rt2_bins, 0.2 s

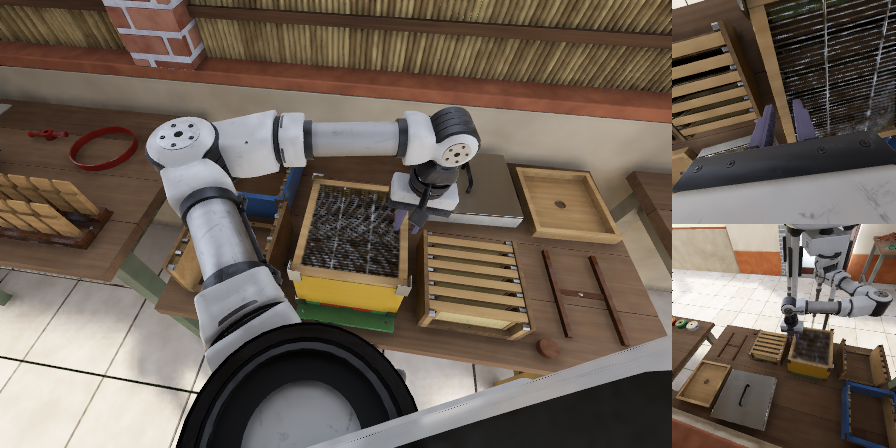R 544 -247 210, 4 9 -100, 39 91 10, 26. Base. Head -15 54. Camera 240 -19 709, 56 -15 -81, -26 -97 0

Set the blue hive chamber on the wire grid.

0 135 136 151 128 128 137 196 128 128 128 128 128
